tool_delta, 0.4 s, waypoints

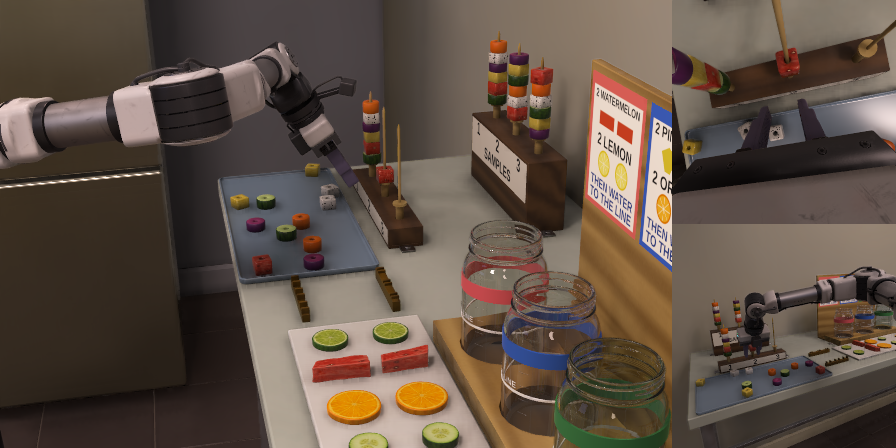R -1 569 1569, 50 86 9, 19 0 -98, 38. Base. Camera 643, -1 39 92, 100 4 0

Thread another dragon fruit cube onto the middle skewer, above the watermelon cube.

R465473500500499499497 B500500500
